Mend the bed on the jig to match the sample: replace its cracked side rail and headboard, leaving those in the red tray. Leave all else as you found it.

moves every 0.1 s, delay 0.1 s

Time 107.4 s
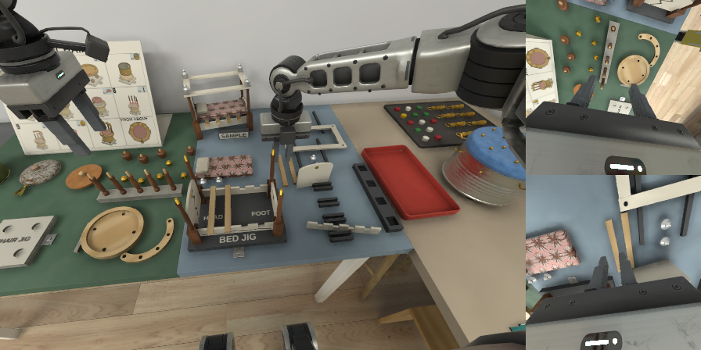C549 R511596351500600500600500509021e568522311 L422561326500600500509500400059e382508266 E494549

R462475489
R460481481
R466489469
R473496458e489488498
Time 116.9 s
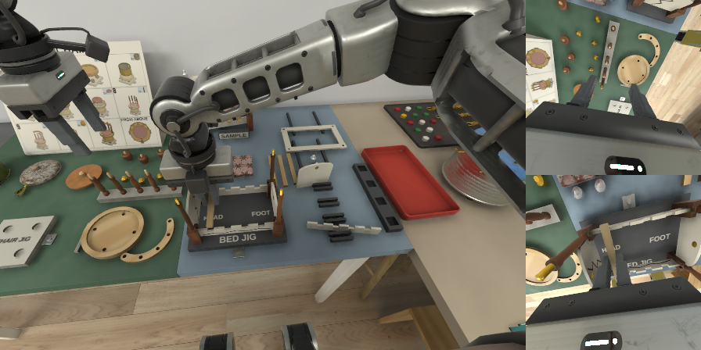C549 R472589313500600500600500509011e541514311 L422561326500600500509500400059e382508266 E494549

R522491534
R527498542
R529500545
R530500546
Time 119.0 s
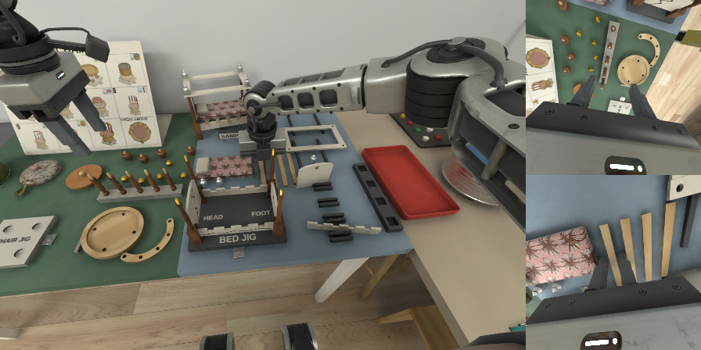C549 R499610350500600500600500509021e556529313 L422561326500600500509500400059e382508266 E494549

R500490500
R499479500e501486500
R499466500e503478499
R497459493500497500500
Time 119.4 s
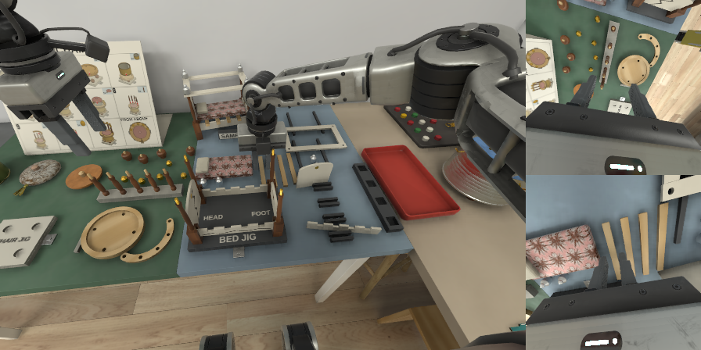C549 R499603350500600500600500509021e556526313 L422561326500600500509500400059e382508266 E494549

R491461482500491500500
R486469469500483500500
R483478459500475500500
R483487453499465500500
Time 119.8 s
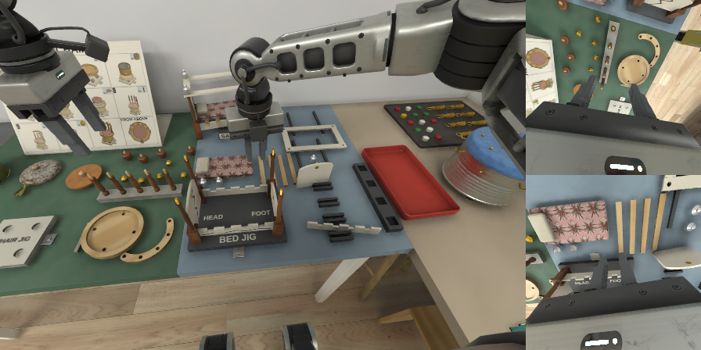C549 R494587340500600501596500527021e558516312 L422561326500600500509500400059e382508266 E494549

R487495451499456499500
R490500451500451500500
R492502452500449500500
R493502455499450500500e494498500
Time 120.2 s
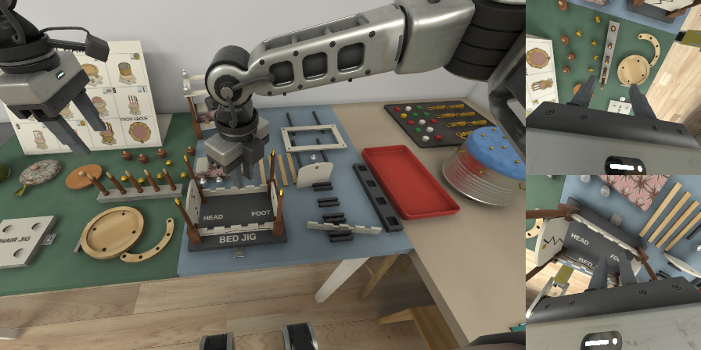C549 R488585319500600501558499582021e558513311 L422561326500600500509500400059e382508266 E494549

R493502458499454500500
R495502466500463500500
R497501478500475500500
R498500488499487500500
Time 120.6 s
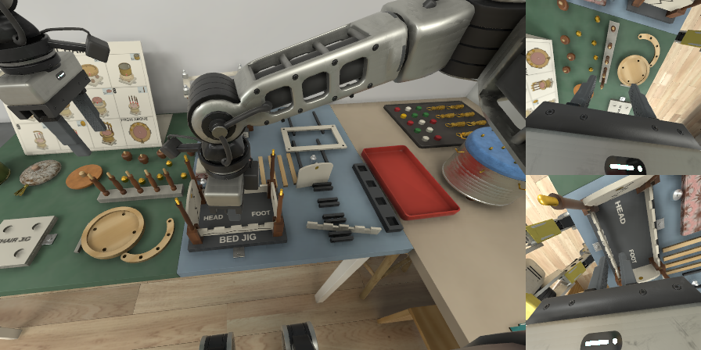C549 R486586303500600501499499600021e555513312 L422561326500600500509500400059e382508266 E494549

R499501495499495500500
hold
hold
hold
R500505500
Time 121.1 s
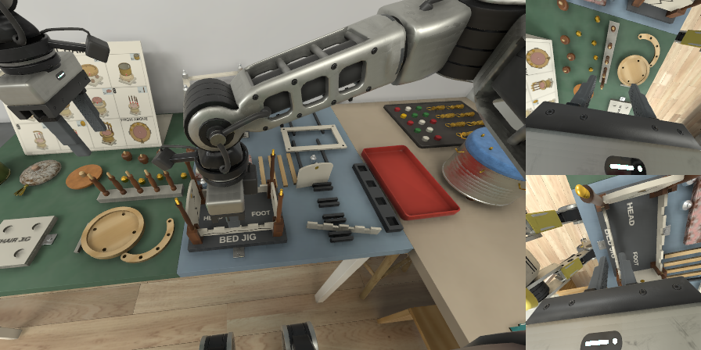C549 R485586300500600500491500600021e554513312 L422561326500600500509500400059e382508266 E494549

R500511500
R500520501
R500525501
R500522500
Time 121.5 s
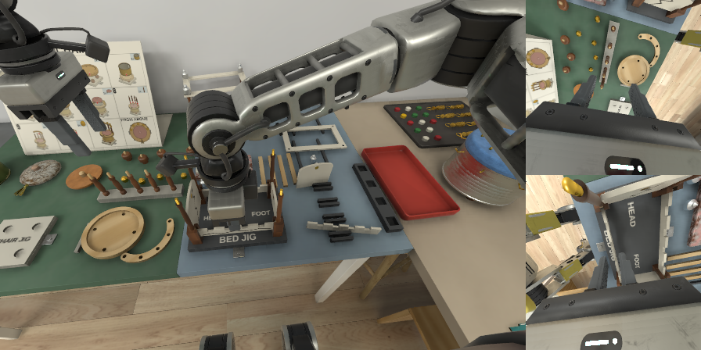C549 R485591301500600500491500600021e554516312 L422561326500600500509500400059e382508266 E494549

R500515500
R500508500
hold
hold
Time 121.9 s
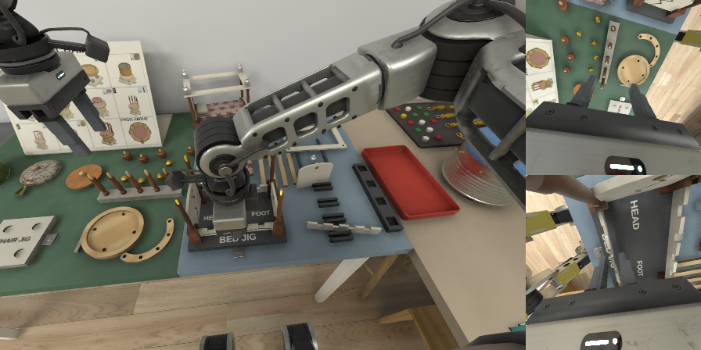C549 R485598301500600500491500600021e553520313 L422561326500600500509500400059e382508266 E494549

R500499500500500500479
hold
hold
hold
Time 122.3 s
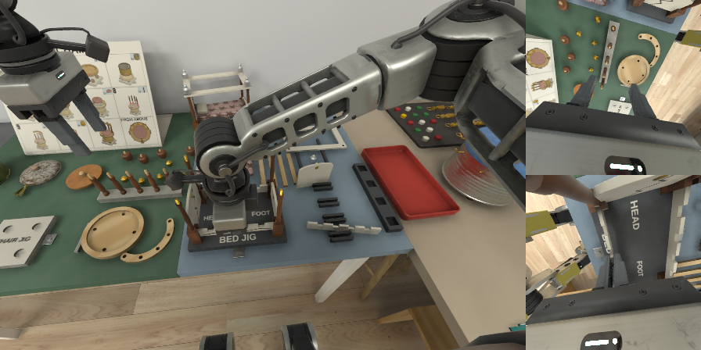C549 R485598301500600500491500600004e553520313 L422561326500600500509500400059e382508266 E494549

hold
hold
R500494500
R500486500
R500477500
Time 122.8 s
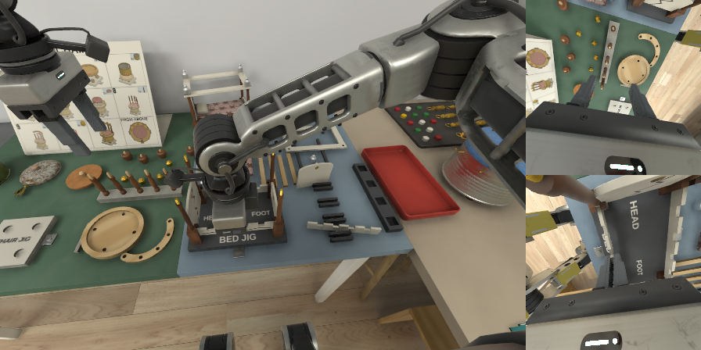C549 R485596301500600500491500600004e553519313 L422561326500600500509500400059e382508266 E494549

R500471498
R501475490
R503483482
R509490478500501500500e504488497
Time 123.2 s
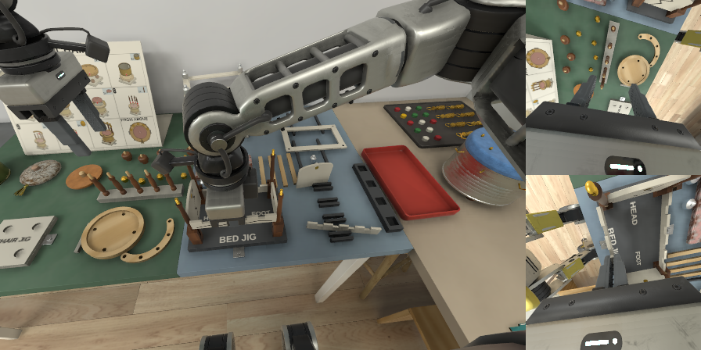C549 R486586298500600500491500600004e554514312 L422561326500600500509500400059e382508266 E494549

R518493479
R531495489500502500500
R543497499499504500500
R551499504499505499500
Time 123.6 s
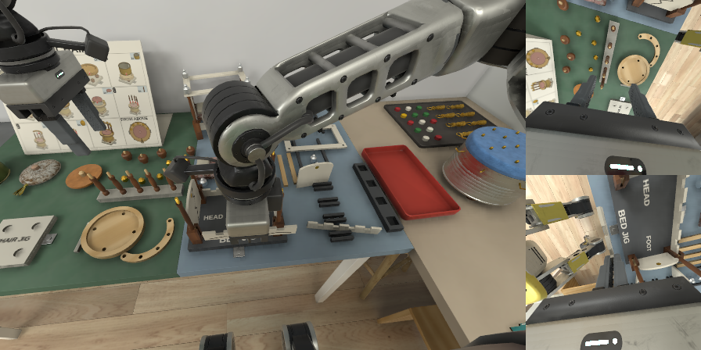C549 R496582291499600500494499600004e561509310 L422561326501600500509500400059e382508266 E494549

R554499506500504499500
R555499506500504500500 L500500500
R555499507500506500500e560501469
R553499511500510499500e555504465
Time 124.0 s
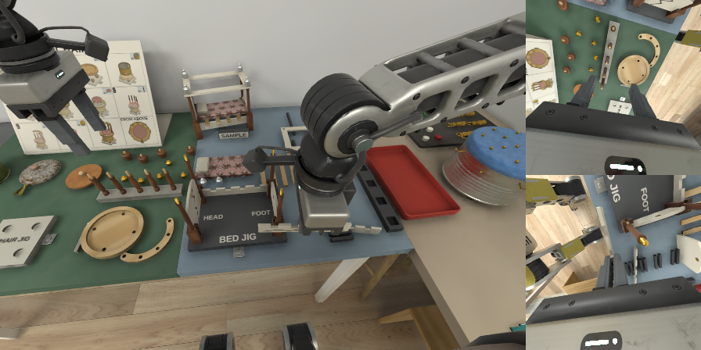C549 R520582293499600500501500600004e586510303 L422561326501600500509500400059e382508266 E494549

R552499516500514499500e553510460
R550500522500519499500
R548500527500524499500
R546501531500529499500
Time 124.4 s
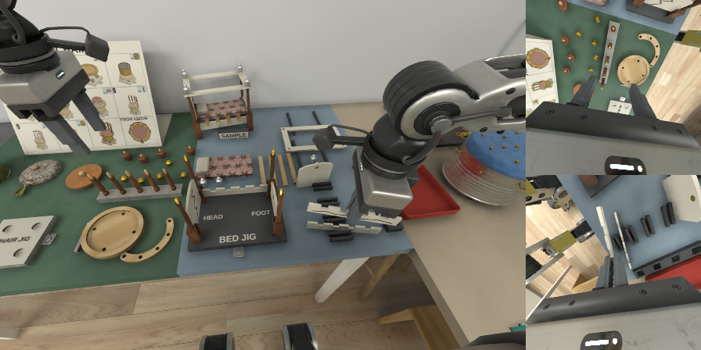C549 R542582301499600500525500597004e609514285 L422561326501600500509500400059e382508266 E494549

R544502534500531499500
R543502535500532499500
R543501535500532499500
R543501535501532500500
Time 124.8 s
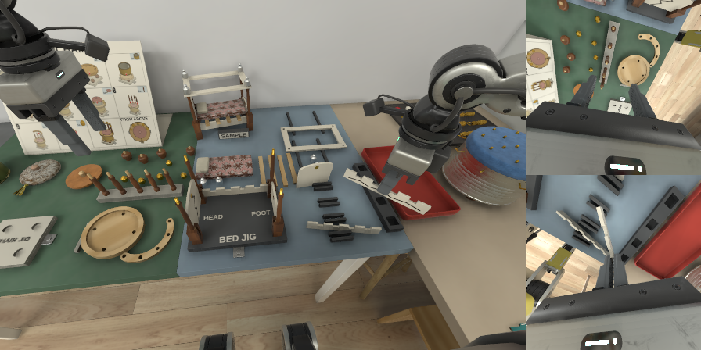C549 R561583315500600499566501575004e618519273 L422561326501600500509500400059e382508266 E494549

R543502534501531500500e504501492
R540507531500529499500
R534513528500525499500
R522525519501516499500
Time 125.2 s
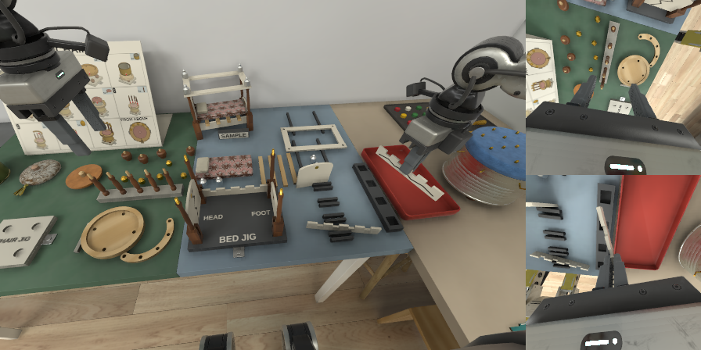C549 R580585328500600499592501538004e620521269 L422561326500600500509500400059e382508266 E494549

R512533510501509499500
R504528504
R501519501
R499509500
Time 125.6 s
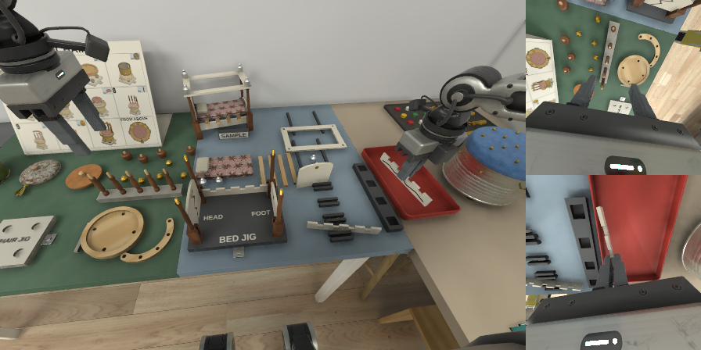C549 R585597332500600500596500526004e619523272 L422561326500600500509500400059e382508266 E494549

hold
hold
hold
R500503500
R500507501
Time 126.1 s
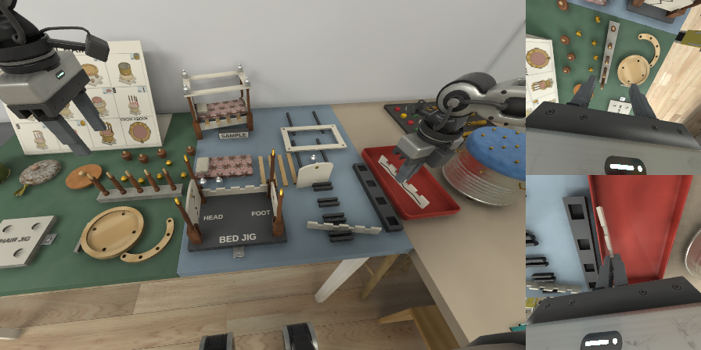C549 R584598332500600500596500527004e619524272 L422561326500600500509500400059e382508266 E494549

R500513501
R500516500
R500514500
R500509500
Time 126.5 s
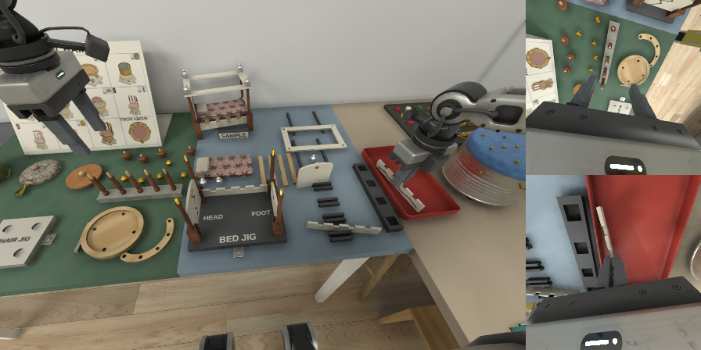C549 R584603333501600500596500527004e619525274 L422561326500600500509500400059e382508266 E494549

R500504500
hold
hold
R500500500500500500510 L502501498500500499500
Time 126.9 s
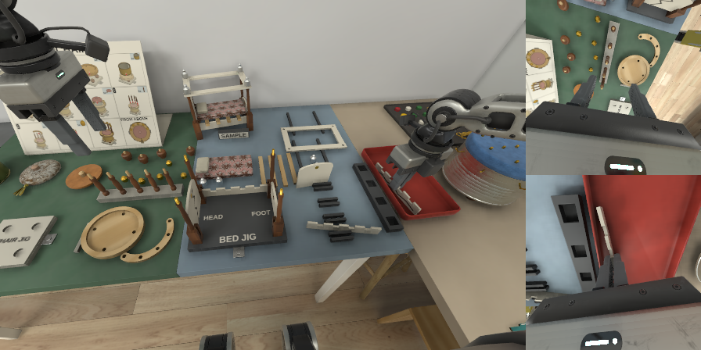C549 R584606333500600500596500527004e618526274 L422561326500600500509500400059e382508266 E494549

R500499500500500500509 L505502496501500496496
R500494500 L509504492501500492500
R500486499 L513506489501500488496
R498476498500498501500e502492495 L516508487501500485500
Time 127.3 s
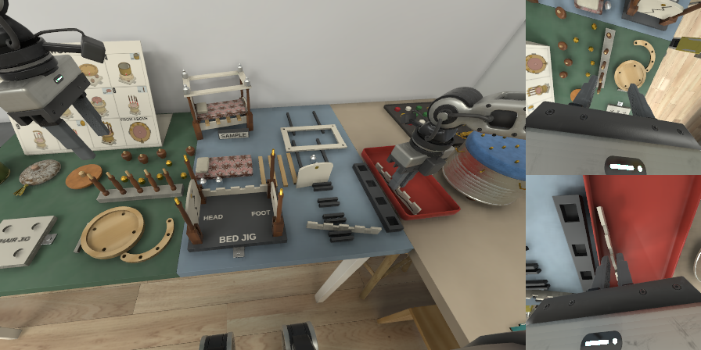C549 R584603332500600500596500527013e619525273 L425563323512599501509500400051e379511263 E494549

R494470496500495501500 L518508485502500483496
R485476490500488500500 L519507484502500483500
R475487483500479500503 L519507484502500483496
R465496476500471500500 L518507484501500483500
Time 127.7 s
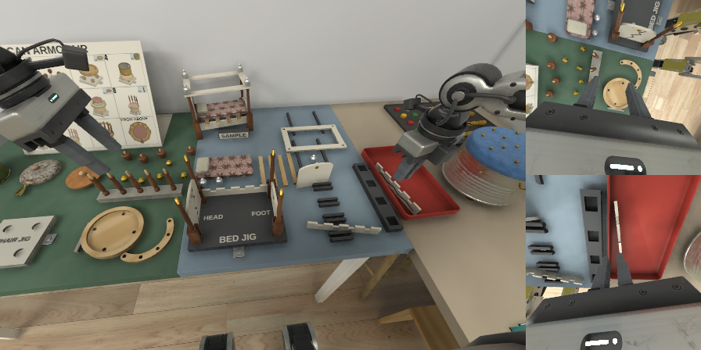C549 R580593329500600500592500540013e620523271 L433565317533594503509500400043e375515257 E494549

R459501471500466500503 L518507484501500483496
R457503470500463500500 L518507485502501483500
R456503470500463500500e489494517 L518506485502501483495
R457503470499464500500 L518506484502500483500e495510480
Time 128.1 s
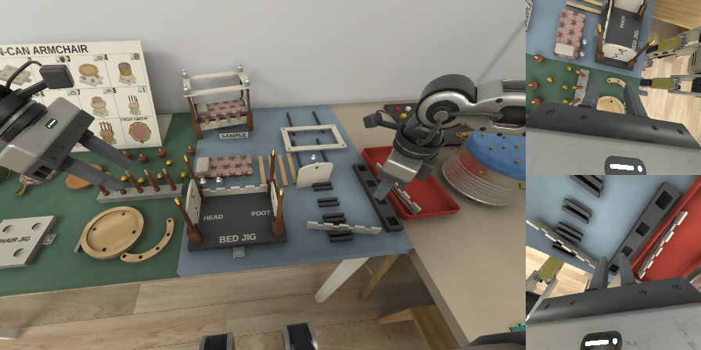C549 R562593317500600501560500580019e618522274 L440569310556583505508500400034e371522248 E494549

R459504471499465500503 L517506484501500483496
R467509476500472500500 L517505484502500483500
R477514484500481501500 L517506484502500483497
R488516492499490501500 L516504486501500485500
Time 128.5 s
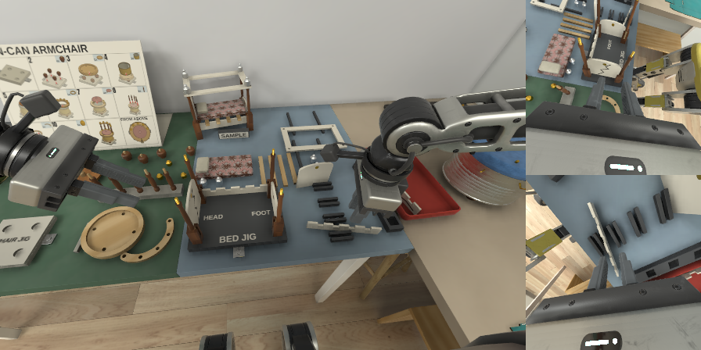C549 R546596306501600501517499599022e612520284 L448571303575565507509500400027e369526240 E494549

R496515497 L513503488501500487500
R500509500500500500500 L509503491501500490500
L505502494501500494500
L503501497
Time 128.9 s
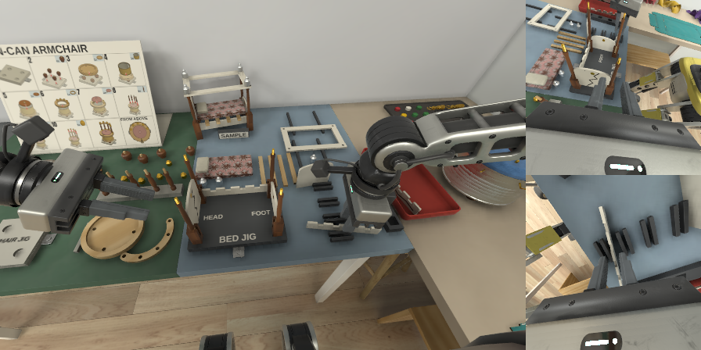C549 R544601305500600500511500599022e609522287 L453572298586551508509500400027e368529235 E494549

hold
hold
hold
R500505500
R499510500
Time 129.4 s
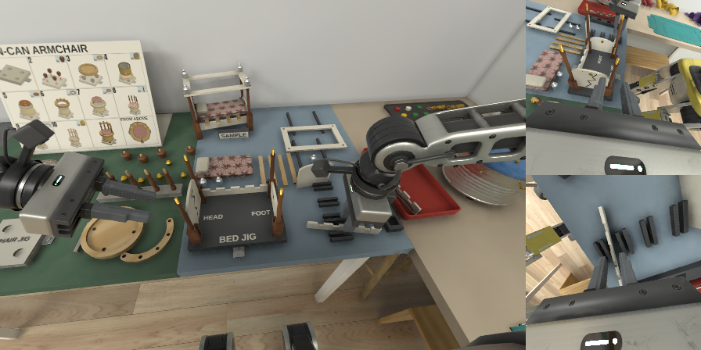C549 R544601305500600500512500599022e609522287 L453573298586550508509500400027e368529234 E494549

R499512500
R500511500
R500507500
hold
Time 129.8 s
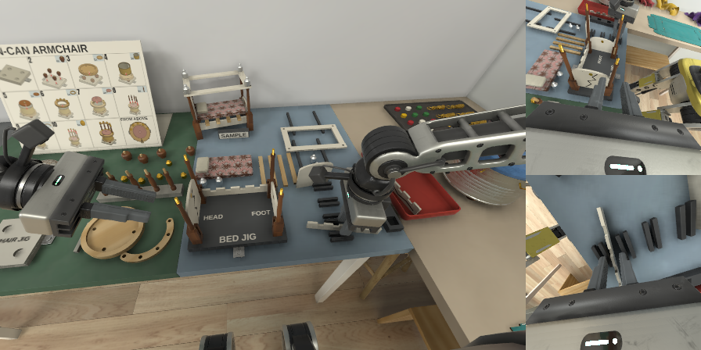C549 R543606305500600500512500599022e608524289 L453572298586550508509501400027e368529234 E494549

hold
R500500500500500500478
hold
hold
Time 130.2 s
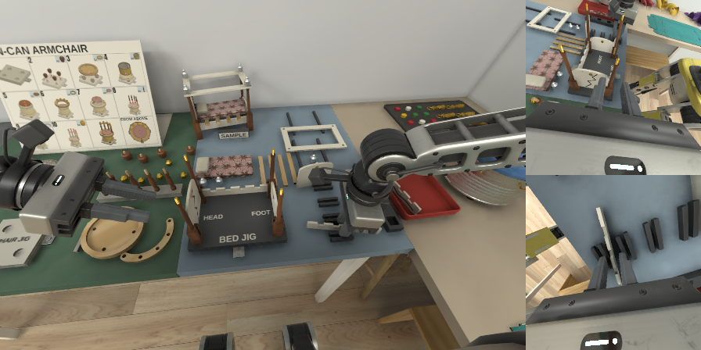C549 R543607305500600500512500599020e608524289 L453572298586550508509501400027e368529234 E494549

hold
hold
hold
R500494500 L505503501
R500486500 L511506501
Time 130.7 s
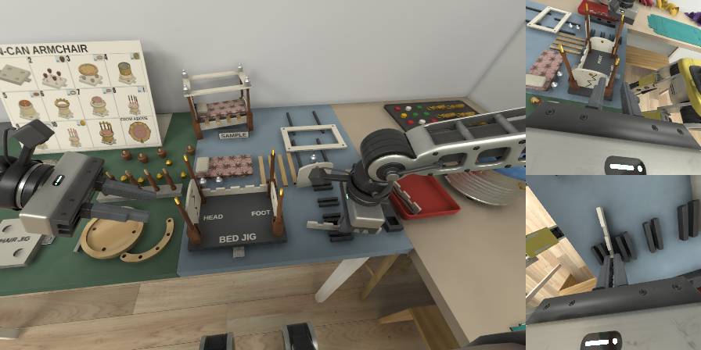C549 R543606305500600500512500599004e608524289 L454573298586550508509501400027e368529235 E494549

R500474500 L518510501
R500463500 L522513502
R500455500e505480491 L519511502
R500451500e505478490 L513507501
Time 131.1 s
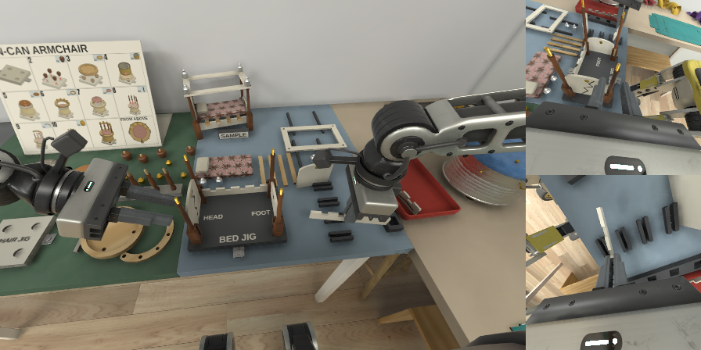C549 R543593305500600500512500599004e610520286 L462577298586550507508500400027e369530241 E494549

R499449499e503480491 L506504500
R496450499e499481495 L502502500499500499473
R487453499500498500500e491478503
R476459498500497500500 L500500500500500500500
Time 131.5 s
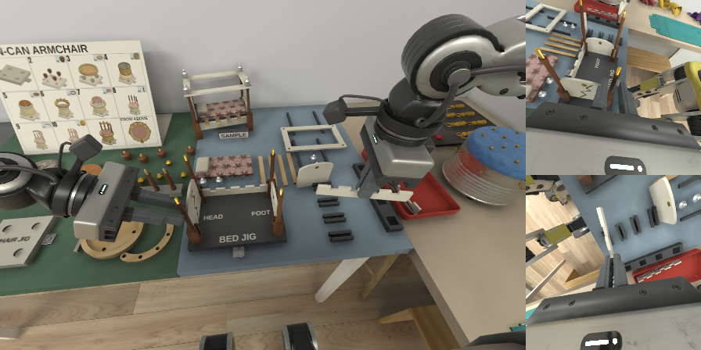C549 R542571305500600500511500599004e611511282 L464579299586550507508500400009e369531244 E494549

R464471497500497500500
R455484497499496500500
R450494496499495500500
R448498495500495500500e451484526
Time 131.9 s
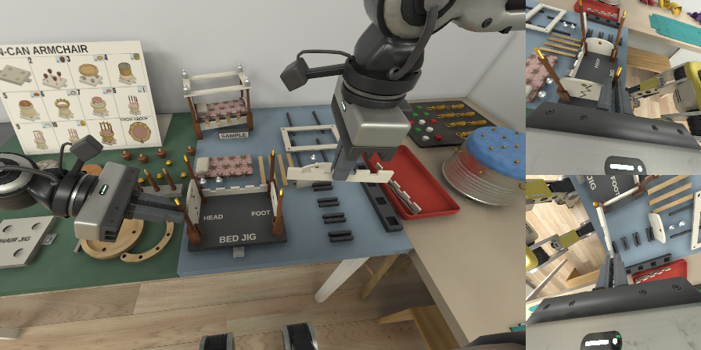C549 R525560304500600500505500600004e599502291 L464579299586550507508500400008e370531244 E494549

R448500495501495501500e450486521
R448500496500495501500e450490518
R449500496500495501500
R451501496500495501500
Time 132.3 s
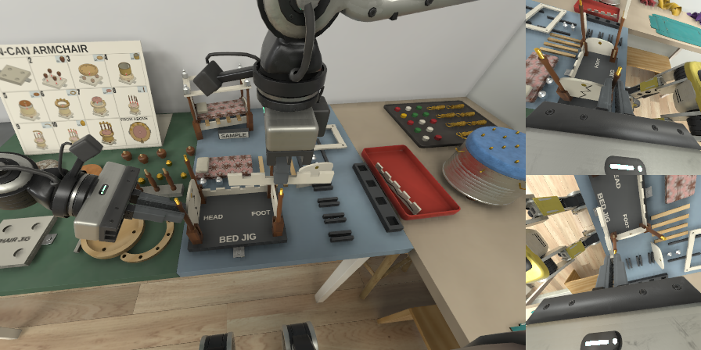C549 R502560302501600500498500600004e577496301 L464579299586550507508500400008e370531244 E494549

R459502497500495500500
R469502498
R482506498500498501500
R493509499
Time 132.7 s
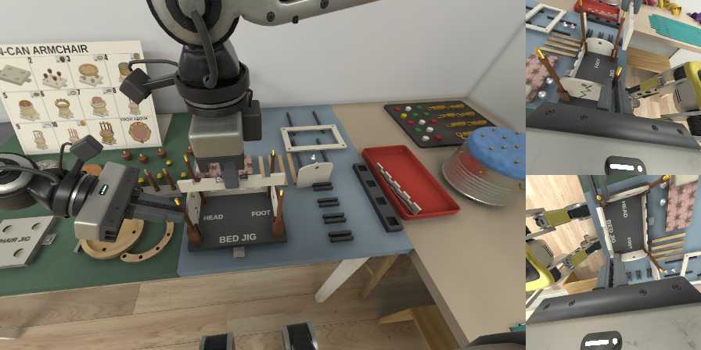C549 R486561301501600500492500600004e558495305 L464579299586550507508500400008e370531244 E494549

R499507500
hold
R500500500
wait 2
R500504500
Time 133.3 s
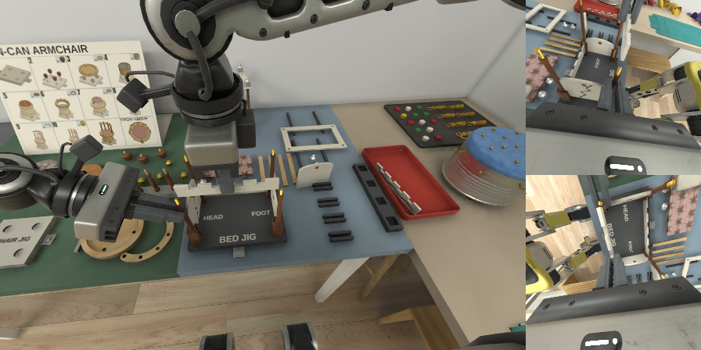C549 R485563301500600500491500600004e556497306 L464579299586550507508500400008e370531244 E494549

R500509501
R501512501
R501512500
R500512500
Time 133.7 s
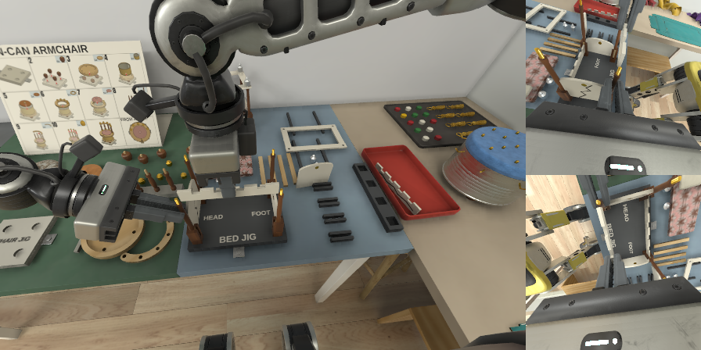C549 R485567301500600500491500600004e556498307 L464579299586550507508500400008e370531244 E494549

R499511500
R500510500
R500512500
R500511500
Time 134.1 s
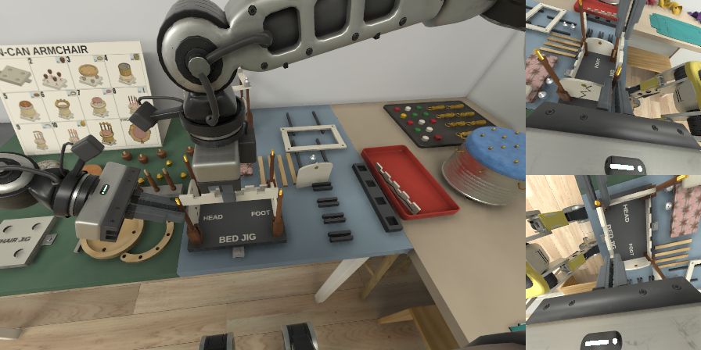C549 R485570301500600500491500600004e555500308 L464579299586550507509500400008e369531245 E494549

L498500500
hold
hold
R499515500 L495499500
R499521500e495505502 L492498500
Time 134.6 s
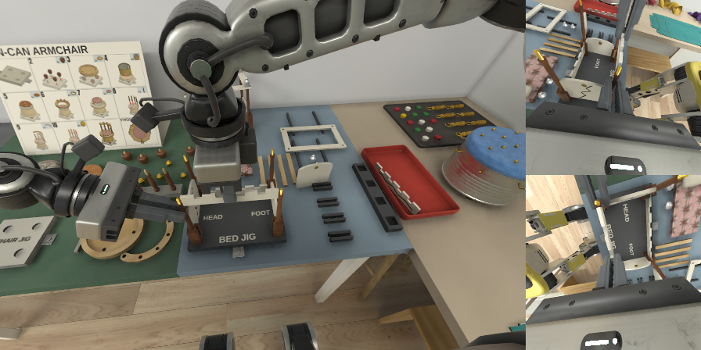C549 R485570301500600500491500600004e555500308 L464579299586550507509500400008e369531245 E494549

R499527500e494508503 L492498500
R500530500
R501532499500500499500
R501532499
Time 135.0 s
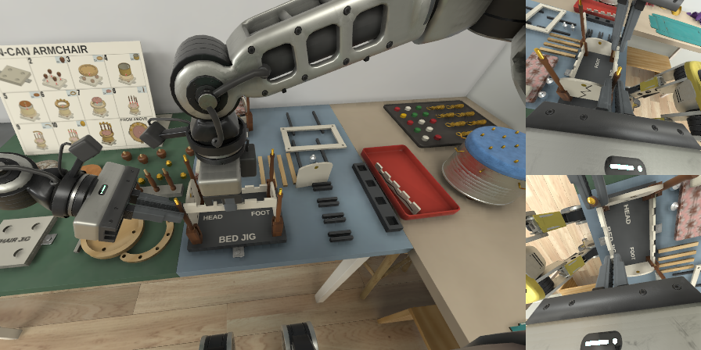C549 R485578301499600500491500600004e554502309 L464579299586550507508500400008e369531244 E494549

R501529499
R501525499
R501518499
hold
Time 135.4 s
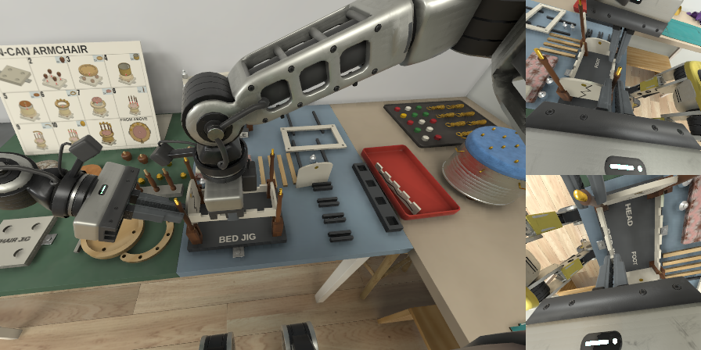C549 R485585301499600501491499600004e553506310 L464579299586550507508500400008e369531244 E494549

hold
hold
R501516499
R501523499
R501527499
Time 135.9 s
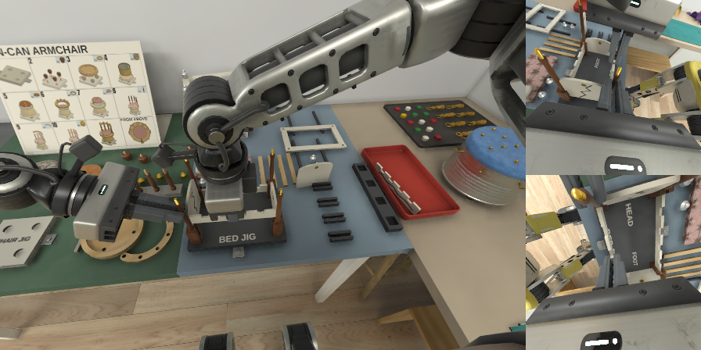C549 R485587301499600501491499600004e552507310 L464579299586550507508500400008e369531244 E494549

R501528499
R501527499
R500526499
R500524499
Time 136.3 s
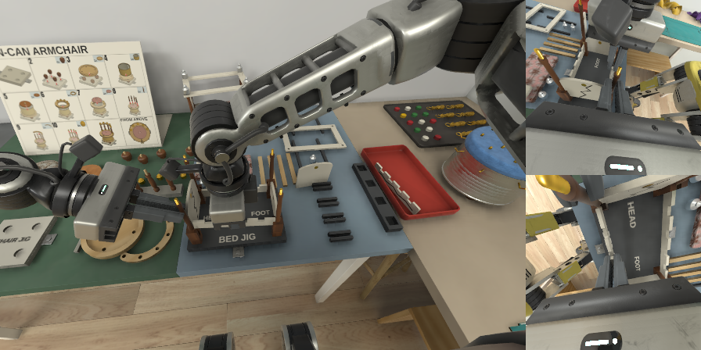C549 R485593301499600501491499600005e551511311 L464579299586550507508500400008e369531245 E494549

R500521499
R501518500
R501517500
R500516499
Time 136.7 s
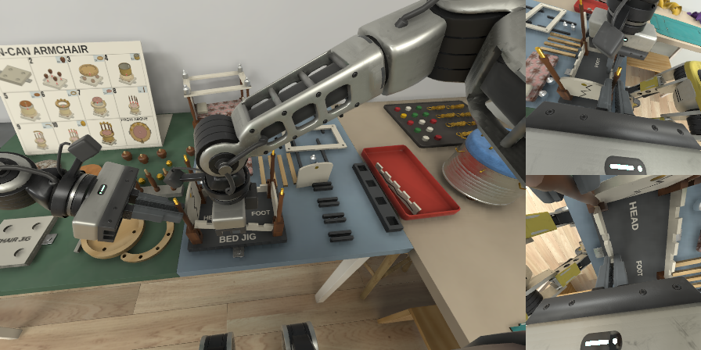C549 R485598301499600500491499600004e550513312 L464579299586550507508500400008e369531244 E494549

R501517499
R501516499
hold
R501514500
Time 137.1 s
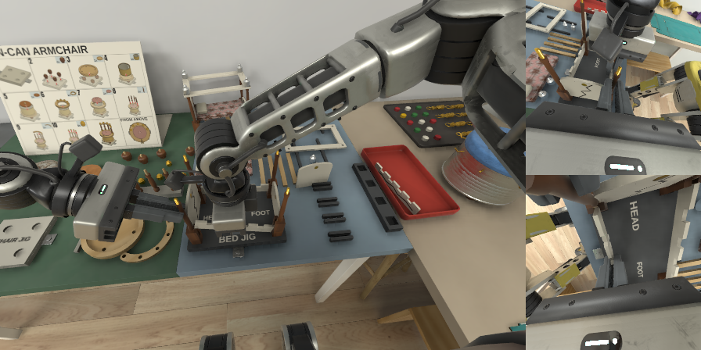C549 R485599301499600501491499600004e550514312 L464579299586550507508500400008e369531244 E494549

hold
hold
R502511500
R502508499 L496499501
R501506499
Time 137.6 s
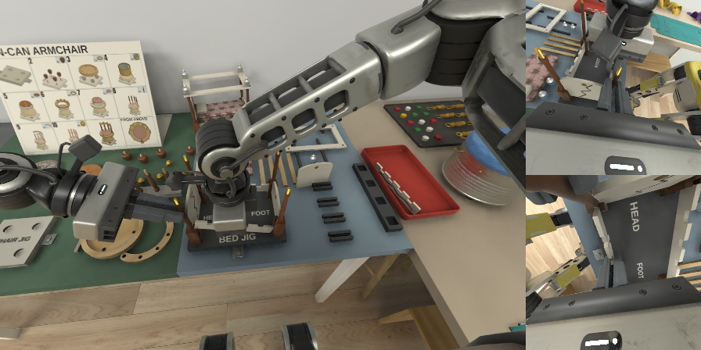C549 R485599301498600500491500600004e550514312 L464579299586550507508500400008e369531244 E494549

R501504499 L497499501
R501502499 L498499501
R501500500500500498510 L499499501
hold
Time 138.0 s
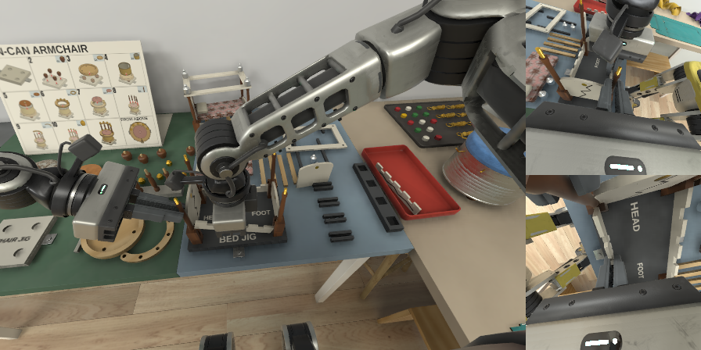C549 R485599301499600500492500600004e550514312 L464579299586550507508500400008e370531244 E494549

hold
hold
R500500500
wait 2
R500498500499500506500 L500501500
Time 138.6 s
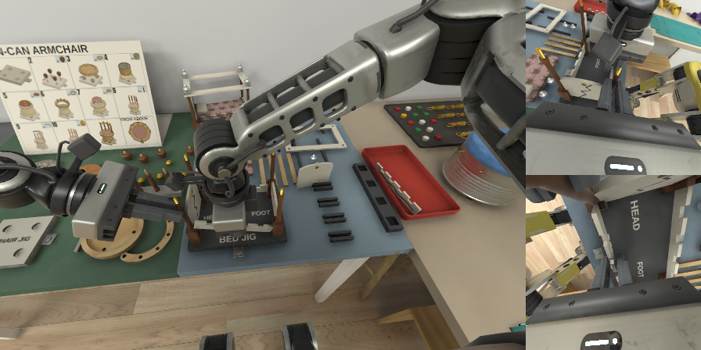C549 R485599301500600500492500600014e550514312 L464579299586550507508500400008e370531244 E494549

R499496500499500511500
R499495500499500513500
R499495499499500514500
R499495499498500514500e528504498
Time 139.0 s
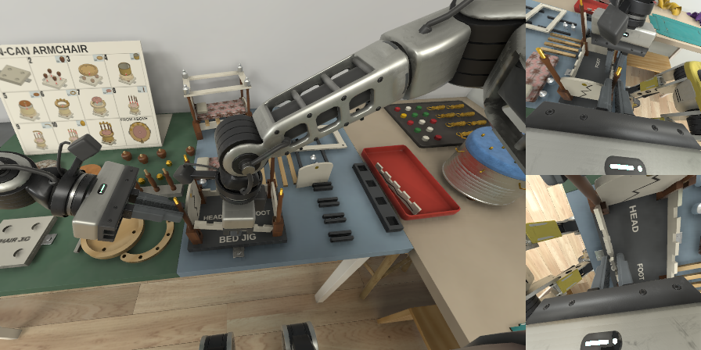C549 R485597301484599499492500600014e558515312 L464579299586550507508500400008e370531244 E494549

R499496500498500512500e523502497
R499498500499500507500e513502498
R500499500
hold
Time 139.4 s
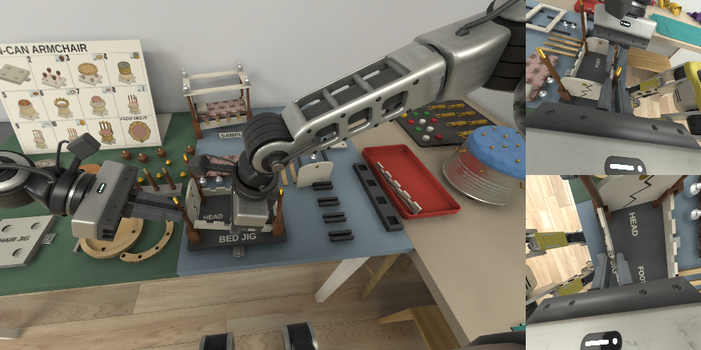C549 R485595300470595497492500600014e567516311 L464578299586550507508500400008e369530244 E494549

R500500500500500500486
hold
hold
hold
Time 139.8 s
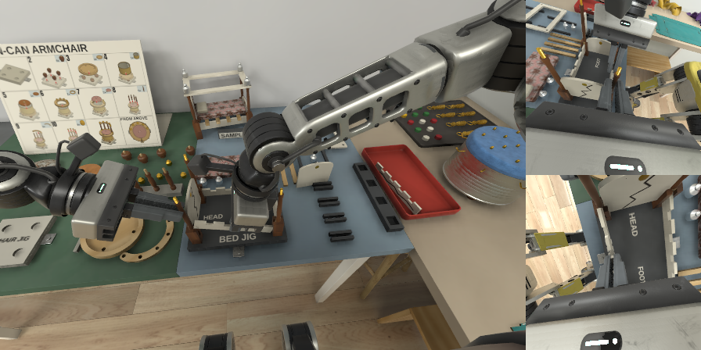C549 R485595301470595497492500600004e567516311 L464578299586550507508500400008e369530244 E494549

hold
L499500500
L498500500501500498500
L498500500501500497500
R501501500 L497500500
L497500500500499498500
